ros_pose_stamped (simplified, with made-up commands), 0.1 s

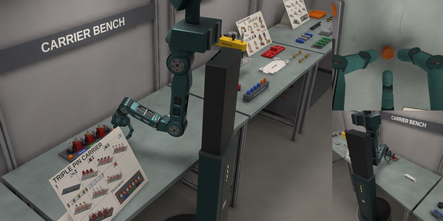R 412 20 43, 0 0 -100, -93 36 0, 36, tips 0 -26 152, 23 13 152, -23 13 152. Base. Camera -527 1323 1174, 39 -76 -52, -89 -45 -1
pose: {position: {x: 0.4123, y: 0.0198, z: 0.0429}, orientation: {x: -0.564, y: 0.826, z: 0.000, w: 0.001}}
gripper: {position: 0.0360}
thumb: {thumb_x: 0.0000, thumb_y: -0.0260, thumb_z: 0.1521}
index: {index_x: 0.0230, index_y: 0.0133, index_z: 0.1524}
middle: {middle_x: -0.0228, middle_y: 0.0132, middle_z: 0.1524}
base: {forward: 0.0000, left: 0.0000, turn_left: 0.000}

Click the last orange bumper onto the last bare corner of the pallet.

pose: {position: {x: 0.4132, y: 0.0194, z: 0.0378}, orientation: {x: -0.564, y: 0.826, z: 0.000, w: 0.001}}
gripper: {position: 0.0361}
thumb: {thumb_x: 0.0000, thumb_y: -0.0261, thumb_z: 0.1521}
index: {index_x: 0.0231, index_y: 0.0132, index_z: 0.1523}
middle: {middle_x: -0.0232, middle_y: 0.0127, middle_z: 0.1523}
